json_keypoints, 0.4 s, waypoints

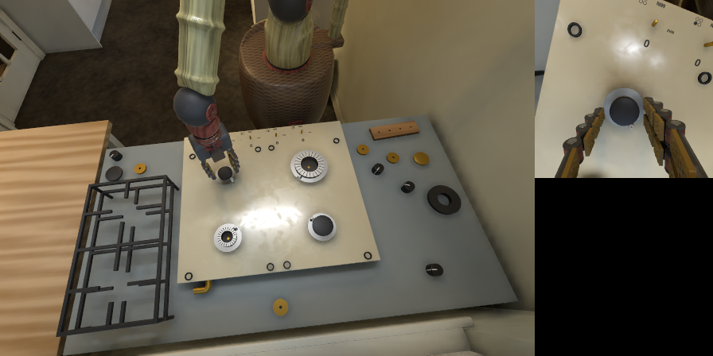R 423 -288 99, 0 0 -100, -30 95 0, 58. Base. Camera 781 -193 747, -42 5 -91, 18 98 -4
{"arm": {"points": [422.6, -287.4, 219.3, 434.6, -324.7, 99.4, 411.2, -250.5, 99.2]}, "base": [0.0, 0.0, 0.000]}

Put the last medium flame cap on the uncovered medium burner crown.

{"arm": {"points": [405.6, -342.0, 261.7, 416.8, -388.3, 141.8, 395.0, -296.1, 141.6]}, "base": [0.1, 0.0, 0.000]}
